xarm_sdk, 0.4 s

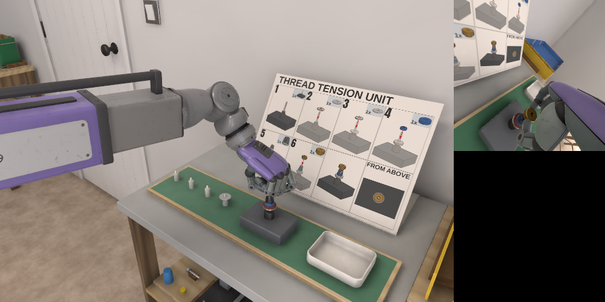R 691 -138 100, -2 1 -100, 39 -92 -1, 4, tips 18 29 104, 18 64 105, 7 32 76, -8 29 69, -17 31 61. Base. Camera 239 -523 531, 58 66 -48, 74 -67 -3
arm.set_servo_cartesian([691.1, -137.7, 100.1, -179.3, 0.7, 23.0])
arm.set_gripper_position(36)
arm.move_thumb(18.1, 29.4, 103.8)
arm.move_index(18.1, 64.5, 104.6)
arm.move_middle(6.5, 32.2, 76.0)
arm.move_ring(-7.8, 28.5, 69.0)
arm.move_little(-16.8, 30.6, 60.7)
base.move(0.0, 0.0, 0.0)

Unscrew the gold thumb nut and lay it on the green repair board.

arm.set_servo_cartesian([692.9, -138.7, 101.0, -179.5, -0.1, 78.3])
arm.set_gripper_position(0)
arm.move_thumb(17.9, 33.3, 101.6)
arm.move_index(19.0, 59.1, 102.2)
arm.move_middle(6.5, 31.5, 71.9)
arm.move_ring(-7.8, 28.0, 65.0)
arm.move_little(-16.2, 30.6, 57.7)
base.move(0.2, 0.0, 0.0)
